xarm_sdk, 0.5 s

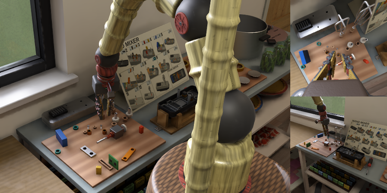R 641 -197 114, 17 -10 -98, -47 -88 1, 21. Base. Camera -300 695 1038, 53 -64 -55, -75 -66 5
arm.set_servo_cartesian([641.2, -196.7, 113.7, 179.7, -11.0, -28.2])
arm.set_gripper_position(135)
base.move(0.0, 0.0, 0.0)

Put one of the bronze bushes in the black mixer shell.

arm.set_servo_cartesian([664.1, -144.3, 83.6, 179.8, -11.8, -18.8])
base.move(0.1, -0.1, 0.0)
